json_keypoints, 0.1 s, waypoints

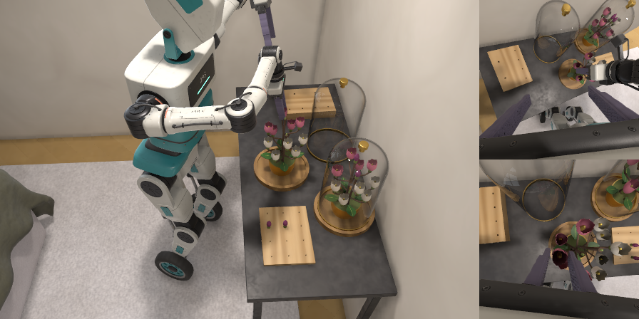R 397 151 254, 21 4 -98, 19 -98 0, 39. L 281 325 445, 33 -27 -90, 18 -92 34, 128. Base. Camera 677 -1008 1336, -24 61 -75, 93 36 -1
{"right": {"points": [371.4, 146.4, 371.0, 391.3, 179.8, 253.7, 402.4, 122.1, 253.9]}, "left": {"points": [241.7, 357.0, 553.8, 294.6, 256.6, 470.4, 268.1, 392.9, 420.1]}, "base": [0.0, 0.0, 0.000]}

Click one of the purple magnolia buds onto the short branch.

{"right": {"points": [372.7, 146.4, 391.1, 391.3, 179.9, 273.6, 402.7, 122.2, 273.7]}, "left": {"points": [241.5, 356.8, 554.3, 293.3, 256.2, 470.2, 268.6, 393.3, 420.9]}}
